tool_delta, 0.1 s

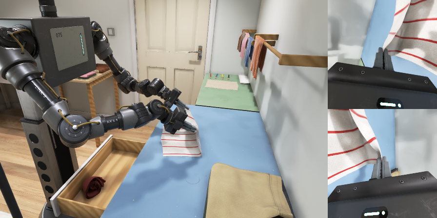R 132 480 819, 83 53 17, 53 -85 2, 2. L 125 483 1039, 81 51 -29, -53 85 -2, 2. Base. Camera 1410, 0 42 91, 100 0 0

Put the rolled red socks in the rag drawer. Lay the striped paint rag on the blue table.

R499473489507498502498 L502524492493502500498 B500500500
